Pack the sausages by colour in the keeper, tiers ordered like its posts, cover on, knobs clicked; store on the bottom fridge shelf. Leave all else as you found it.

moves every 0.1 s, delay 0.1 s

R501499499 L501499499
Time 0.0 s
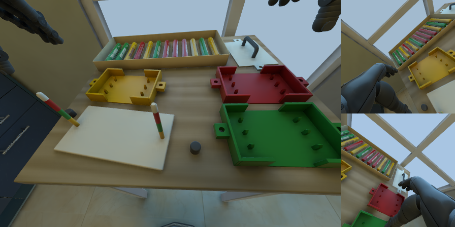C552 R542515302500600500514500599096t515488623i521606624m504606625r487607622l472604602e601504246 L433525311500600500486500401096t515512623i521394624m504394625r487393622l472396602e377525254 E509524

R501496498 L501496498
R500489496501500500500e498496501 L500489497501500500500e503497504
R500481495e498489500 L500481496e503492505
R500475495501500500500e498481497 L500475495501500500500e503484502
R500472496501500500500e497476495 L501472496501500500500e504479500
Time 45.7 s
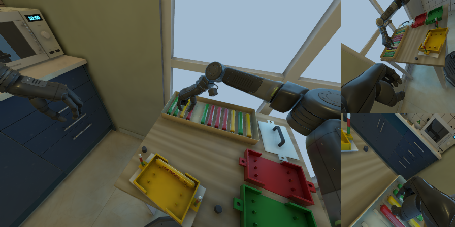C545 R521606364500600499402500517011t515528624i515565625m506543574r490540566l479539559e592553301 L421573318500600500409500458018t515470624i521437625m505437625r488437622l473435609e369559248 E497535

R508504532501515500500
R506503524501511500500
R504501515501507500500
R502500506
hold
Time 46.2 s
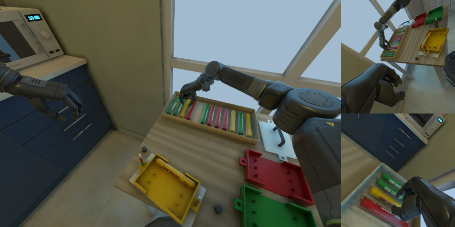C545 R524608378500600499407500537011t515528624i515565625m506543574r490540566l479539559e585555304 L421573318500600500409500458018t515470624i521437625m505437625r488437622l473435609e369559248 E497535

hold
R501503498
R500507498
R500510498501500500500
R500510498
R501509498
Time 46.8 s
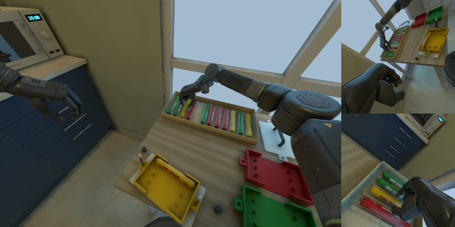C545 R524611378500600500407500538011t515528624i515565625m506543574r490540566l479539559e585556304 L421573318500600500409500458018t515470624i521437625m505437625r488437622l473435609e369559248 E497535

R501507499
hold
R500500499
hold
hold
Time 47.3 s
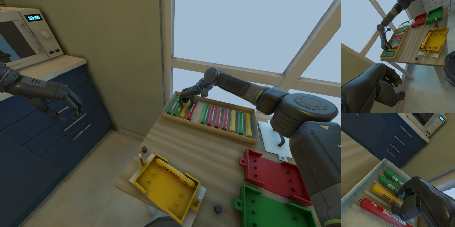C545 R524615378500600500407500538011t515528624i515565625m506543574r490540566l479539559e585558304 L421573318500600500409500458018t515470624i521437625m505437625r488437622l473435609e369559248 E497535

Rt500502500i500499500
Rt500504500i500497500
hold
Rt500503500i500496500
Rt500501500i500498500
Rt501507498i501493498m500500498r500500498l500500499
Rt501512496i502488496m500500497r500500497l501500497
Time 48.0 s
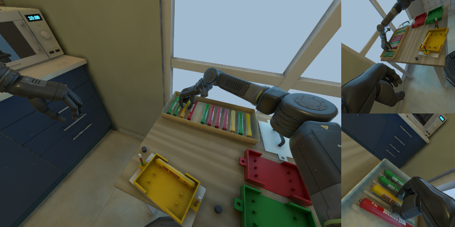C545 R524615378500600500407500538007t515531624i515564625m506543574r490540566l479539559e585558304 L421573318500600500409500458018t515470624i521437625m505437625r488437622l473435609e369559248 E497535

Rt501513496i502488496m500500497
Rt501513496i502487496m500500497r500500497l501501497
Rm500500497r500500497l501500497
Rm500500497
Ri502488496m500500497r500500497l500500498
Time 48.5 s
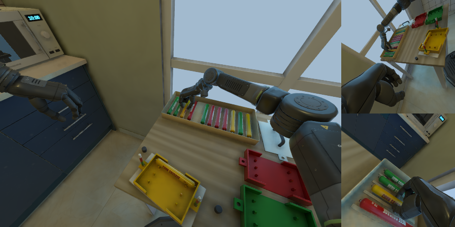C545 R524615378500600500407500538005t515532624i515562625m506543570r490540562l479540555e585558304 L421573318500600500409500458018t515470624i521437625m505437625r488437622l473435609e369559248 E497535

R501497499
R501490498m500500497r500501497l500501498
R500482496500499500500e501488500
R498475489500496500500m500500497
R496471480501492499500m500501498r499501499l500501499
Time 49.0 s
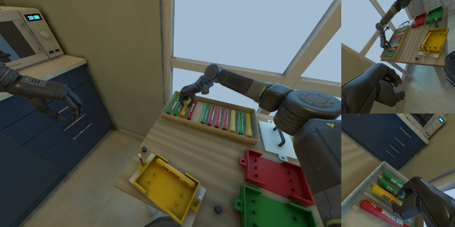C545 R524610377501600500407500537005t515532624i516562625m506544565r491541558l479540552e586555304 L421573317500600500409500458018t515470624i521437625m505437625r488437622l473435609e369559248 E497535

R494473470501487498500
R492480462500484498500
R491487457500482498500m500501499r500501499l500501499e512492494
R490492456500482498500e510491494
R490496456500482498500
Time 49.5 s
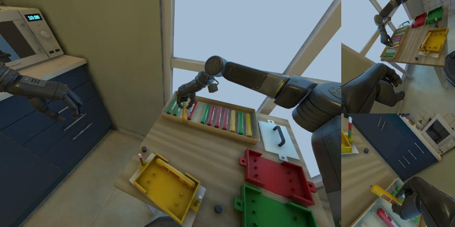C545 R519599359504600502401504510006t515532624i516562625m506545563r490542556l478542551e593549301 L421573318500600500409500458018t515470624i521437625m505437625r488437622l473435609e369559248 E497535

R490499455500482498500
R491501456500482498500
R490501456501482498500e502498499
R490502456501482498500e501497499
R490502456500482498500e500499500
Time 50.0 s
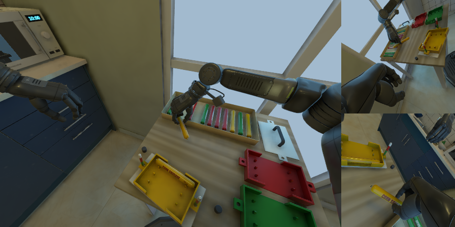C545 R513600335507600506403508476006t515532624i516562625m506545562r490542556l478542551e597547298 L421573318500600500409500458018t515470624i521437625m505437625r488437622l473435609e369559248 E497535

R491502456500482498500e496498502
R491503456500482497500
R490503456500482498500
R490503456500483498500
R490503456501483498500e489496505
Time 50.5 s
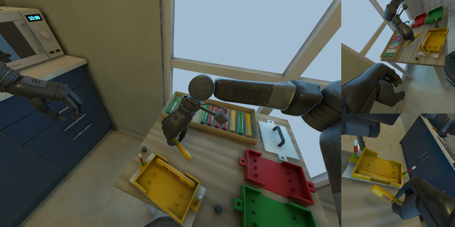C545 R508602312509599510417513445006t515532624i516562625m506545562r490542556l478542551e596546299 L421573318500600500409500458018t515470624i521437625m505437625r488437622l473435609e369559248 E497535

R491503456501482498500
R491503456500482498500
R491503459500484498500
R493502466500487498500e482498507
R495501476500490499500e485497505
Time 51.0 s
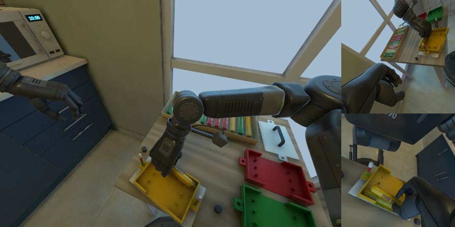C545 R502604289509599514439517422006t515532624i516562625m506545562r490542556l478542551e588546303 L421573318500600500409500458018t515470624i521437625m505437625r488437622l473435609e369559248 E497535

R498500487e492498502
hold
R502499499500500500500
hold
R500499500
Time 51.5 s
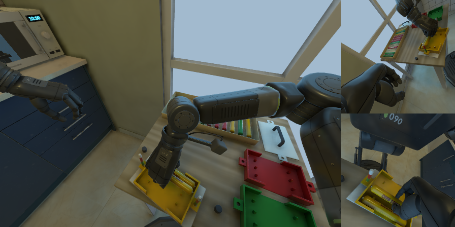C545 R501605285509598515445517419006t515532624i516562625m506545562r490542556l478542551e584545304 L421573318500600500409500458018t515470624i521437625m505437625r488437622l473435609e369559249 E497535

R500502500499500499500
R500505500
R501508500499501499500
R501510500499501499500
R501511499
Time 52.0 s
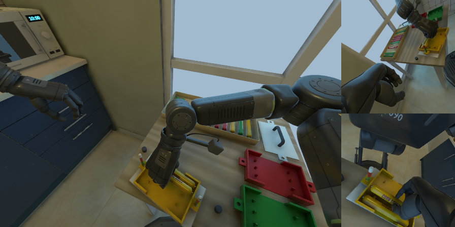C545 R501607285511599513444517419006t515532624i516562625m506545562r490542556l478542551e583546304 L421573318500600500409500458018t515470624i521437625m505437625r488437622l473435609e369559249 E497535

R501511499
R501509499
R500506499
hold
R501500499
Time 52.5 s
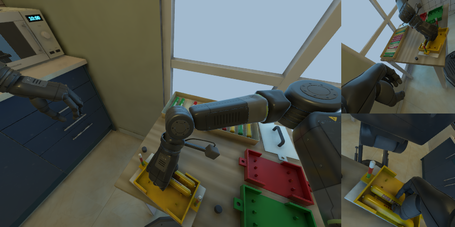C545 R501613285511599513444517419006t515532624i516562625m506545562r490542556l478542551e582550305 L421573318500600500409500458018t515470624i521437625m505437625r488437622l473435609e369559248 E497535

hold
hold
hold
Rt501507498i501494498
Rt501500500i500499500
Rt500499500i500501500
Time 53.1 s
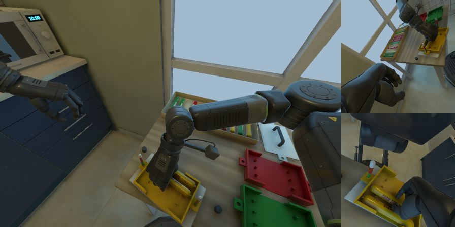C545 R501613285511599513444517419006t515532624i515562625m506545562r490542556l478542551e582550305 L421573318500600500409500458018t515470624i521437625m505437625r488437622l473435609e369559248 E497535

Rt500499500i500501500
R501499500t500499500
hold
R502495500
R503488501500501500500
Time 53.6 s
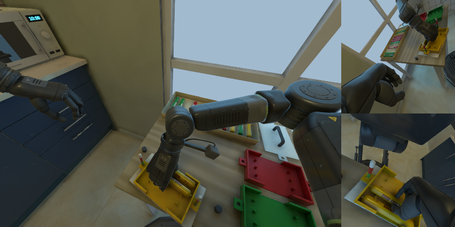C545 R501613285511599513444517419008t515531624i515564625m506545562r490542556l478542551e582550305 L421573318500600500409500458018t515470624i521437625m505437625r488437622l473435609e369559249 E497535

R508483506500503501500t500498500m500500501e510488495
R516482512500507501500i500501500m500500502r500498503l500499501e521489491
R525485519500511501500m500498507r500498506l501498505
R532490527500515502500t500499500m500498508r500499505l500498504
R536493531499517502500m500500505r500500503l501499506
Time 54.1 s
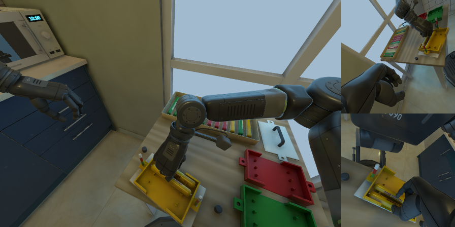C545 R508606290511599512436516425010t515529624i515565625m507545565r490540559l478541552e592546301 L421573318500600500409500458018t515470624i521437625m505437625r488437622l473435609e369559249 E497535

R538494532499518502500m500501504r500500502l500499504
R537494531500517502500m500500502r500500502l500499504e534500476
R537495531500517502500m500499503r500500502l500500502e530500476
R537495531500518502500m500500502r500500502e528503476
R537495531500518502500r500500502e522504479
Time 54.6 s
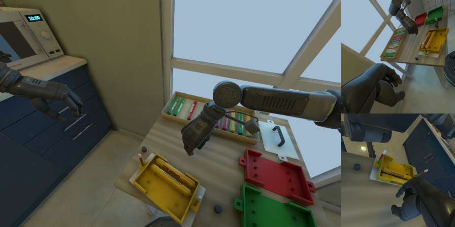C545 R527603308510599507415512450010t515529624i515565625m507543572r490540564l478539559e612548288 L421573318500600500409500458018t515470624i521437625m505437625r488437622l473435609e369559248 E497535

R537497531500517502500r500500502e519505481
R538499532500517502500e516503482
R538502532500517502500
R536503531500517502500
R537506531500518502500
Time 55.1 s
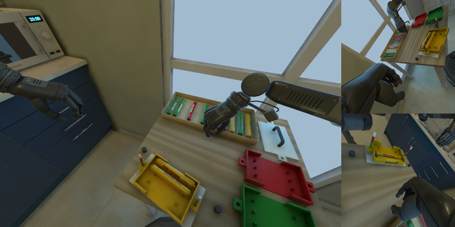C545 R547602325507600503402507480011t515529624i515565625m507544574r490540566l479539560e621550278 L421573318500600500409500458018t515470624i521437625m505437625r488437622l473435609e368559249 E497535

R537505531500518502500
R537505531500518502500
R537506531500517502500e503502496
R537506531500517502500e501501499
R535505530500517502500e499502502
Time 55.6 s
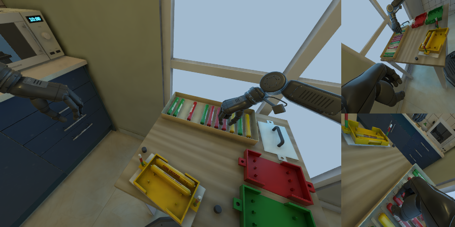C545 R565606341503600500401503511011t515529624i515565625m507544574r490540566l479539560e625553274 L421573318500600500409500458018t515470624i521437625m505437625r488437622l473435609e368559249 E497535

R531504526500515501500
R524503520501511501500
R514501512501507501500
R506500505
hold
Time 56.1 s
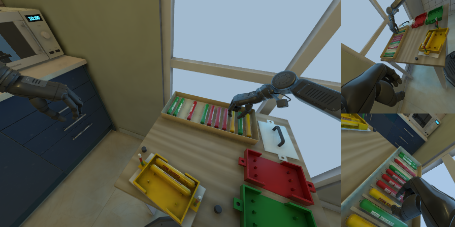C545 R582608355500600500407500537011t515529624i515565625m507544574r490540566l479539560e624554275 L421573318500600500409500458018t515470624i521437625m505437625r488437622l473435609e368559248 E497535

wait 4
R499499499
hold
hold
hold
R500502498
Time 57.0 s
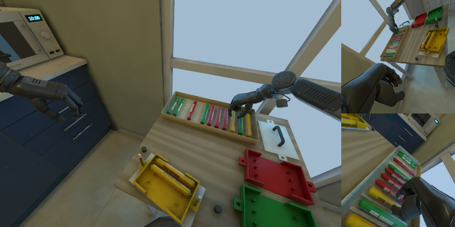C545 R582608355500600500407500537011t515529624i515565625m507544574r490540566l479539560e624554275 L421573318500600500409500458018t515470624i521437625m505437625r488437622l473435609e368559248 E497535

R500506497
R500510497500501500500
R500511498
R501510499
R501508499
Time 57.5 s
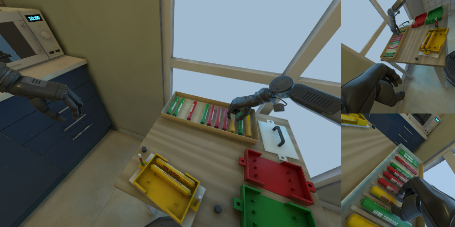C545 R582612354500600500407500538011t515529624i515565625m507544574r490540566l479539560e624556274 L421573318500600500409500458018t515470624i521437625m505437625r488437622l473435609e368559248 E497535

hold
hold
hold
hold
hold
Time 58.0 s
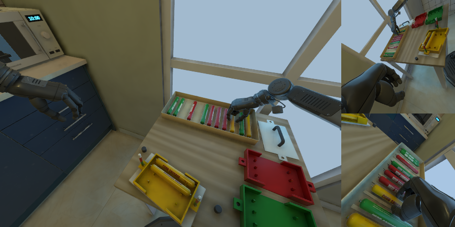C545 R582615354500600500407500538011t515529624i515565625m507544574r490540566l479539560e624557274 L421573318500600500409500458018t515470624i521437625m505437625r488437622l473435609e368559248 E497535

R500499500t500503500i500496500
hold
Rt500503500
Rt500501500
Rt501507498i501493498m500500499r500500498l500500498
Rt501512497i502488496m500500497r500500497l501500497
Rt501513496i502488496
Rt501513496i502487496m500500497r500500497l501501497
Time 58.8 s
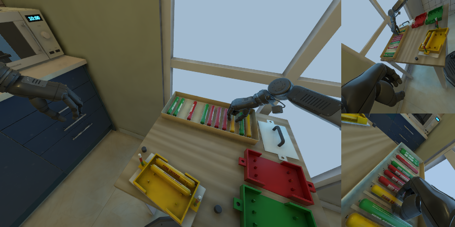C545 R582615355500600500407500538006t515531624i516562625m507544573r490540564l479539558e624557274 L421573318500600500409500458018t515470624i521437625m505437625r488437622l473435609e368559248 E497535

Rm500500497r500500497
Rm500500497l500500498
R499494499m500500497r500500497l500500498
R499485498500499500500
R497474496500497500500m500500497r500501497l500501498
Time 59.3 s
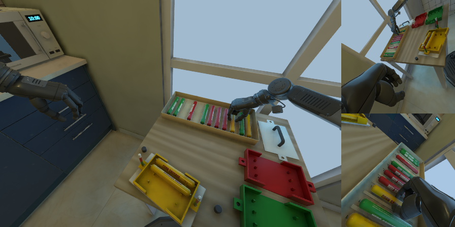C545 R582614355500600500407500538005t515532624i516561625m507544568r490540560l479540554e624557274 L421573318500600500409500458018t515470624i521437625m505437625r488437622l473435609e368559248 E497535

R492466491500495499500e500486500
R482467484501491498500m500500497l500501498
R473477475501486498500r499501498
R466488469500483498500
R462495465500483498500m500501499r500501499l500501499
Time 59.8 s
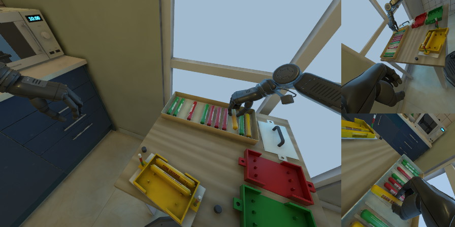C545 R575600348502600501403502524005t515532624i516561625m507544564r490541557l478541552e625552273 L421573318500600500409500458018t515470624i521437625m505437625r488437622l473435609e368559248 E497535

R459498463500482498500e499496501
R460498463501482498500r500502499e497495504
R459499463501482498500e494497508
R459500463500482498500e492498511
R460501463500482498500e489496514
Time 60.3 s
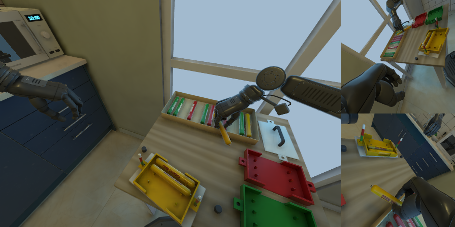C545 R553599329506600504401507491006t515532624i516561625m507545563r490543556l478542551e624550274 L421573318500600500409500458018t515470624i521437625m505437625r488437622l473435609e368559248 E497535

R460502463500482498500e487495516
R460502463500482498500e484497519
R460503463500482498500e478496523
R460503463500482499500e475495524
R460503463500482499500e472495525
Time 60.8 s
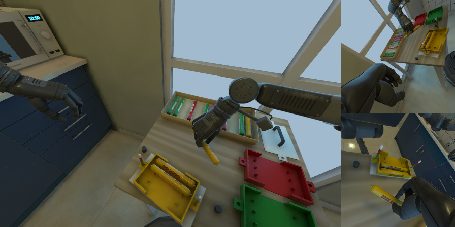C545 R531601309509599507410511458006t515532624i516561625m507545563r490543555l478542551e615547284 L421573318500600500409500458018t515470624i521437625m505437625r488437622l473435609e368559249 E497535

R461503463501483498500e465497527
R461503463501483498500e460495527
R461503463500482498500e455496527
R462503464500482498500e452494524
R466502467500485499500
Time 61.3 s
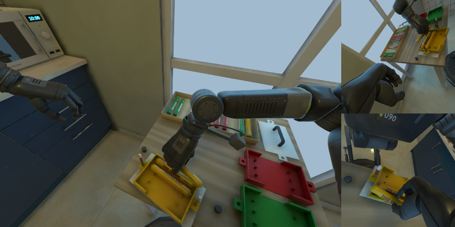C545 R509603290510599511430515431006t515532624i516561625m507545563r490543555l478542551e595544299 L421573318500600500409500458018t515470624i521437625m505437625r488437622l473435609e369559248 E497535

R474501474501488499500
R485501484500492500500
R494500494
hold
hold
